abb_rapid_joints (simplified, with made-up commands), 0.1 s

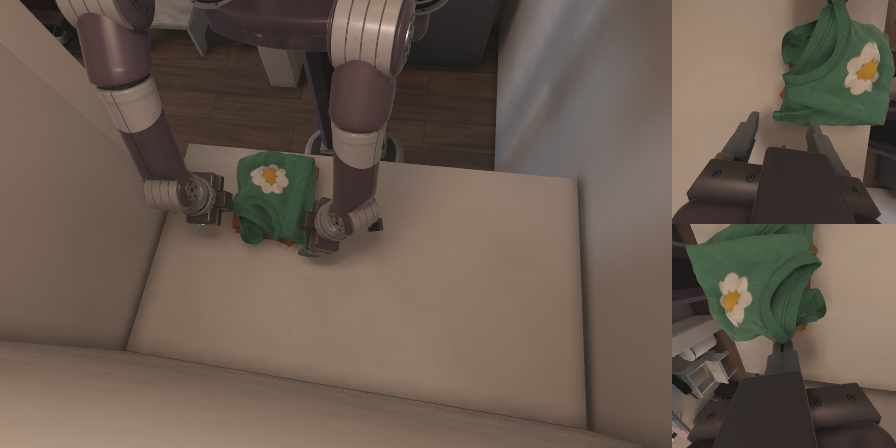R joints -4 48 27 79 0 42 -89, 430 -165 137, -27 -1 -96, 96 5 -27, 3. L joints -8 59 18 83 58 35 -134, 466 19 110, -7 -47 -88, -100 1 7, 69. Torso joints 841. Base. Camera 715 188 916, -32 -14 -94, -14 99 -9
T_ROB_R: MoveAbsJ [-4.2,47.9,26.5,79.3,0.2,42.1,-89.2], v10, fine, tool0;
T_ROB_R: g_MoveTo 3.1;
T_ROB_L: MoveAbsJ [-8.1,58.7,18.4,82.7,57.8,34.6,-134.0], v10, fine, tool0;
T_ROB_L: g_MoveTo 68.8;
Set_torso [840.7];
Set_base [0.0,0.0,0.0];

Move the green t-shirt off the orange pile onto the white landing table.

T_ROB_R: g_MoveTo 4.3;
T_ROB_L: MoveAbsJ [-9.9,60.3,16.0,81.8,53.1,35.7,-126.5], v100, fine, tool0;
T_ROB_L: g_MoveTo 62.8;
Set_base [-0.1,0.2,0.0];
